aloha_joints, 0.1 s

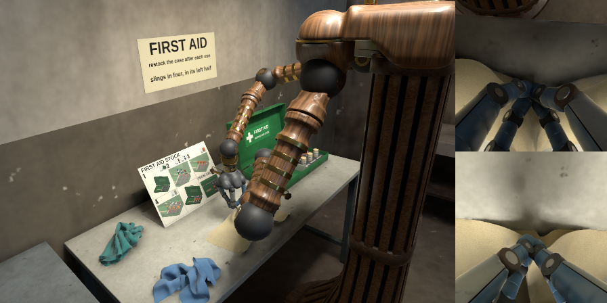R joints 0 79 -124 90 77 -57 -124, 512 136 878, 0 -1 -100, -74 -67 0, 6, tips 0 -7 182, 3 6 181, -1 19 175, -10 3 181. L joints 82 43 -138 131 28 -95 19, 329 147 877, 0 0 -100, -67 74 0, 1, tips 0 8 179, 11 1 180, 0 -13 178, -16 -2 179. Torso joints 530. Base. Camera -231 1122 1678, 56 -73 -40, -81 -59 -5
[1.435, 0.757, -2.404, 2.281, 0.481, -1.660, 0.336, 0.01, 0.000, 0.008, 0.179, 0.011, 0.001, 0.180, 0.000, -0.013, 0.178, -0.016, -0.002, 0.179, -0.007, 1.380, -2.172, 1.572, 1.337, -0.987, -2.173, 0.03, 0.000, -0.007, 0.182, 0.003, 0.006, 0.181, -0.001, 0.019, 0.175, -0.010, 0.003, 0.181, 0.530, 0.000, 0.000, 0.000]

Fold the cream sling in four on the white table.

[1.438, 0.760, -2.411, 2.283, 0.473, -1.651, 0.338, 0.00, 0.000, -0.017, 0.162, -0.026, 0.000, 0.152, 0.000, 0.019, 0.155, 0.019, 0.000, 0.154, -0.007, 1.378, -2.173, 1.570, 1.336, -0.987, -2.173, 0.00, 0.000, 0.025, 0.163, -0.035, 0.000, 0.153, 0.000, -0.007, 0.159, 0.028, 0.000, 0.152, 0.530, 0.000, 0.000, 0.000]
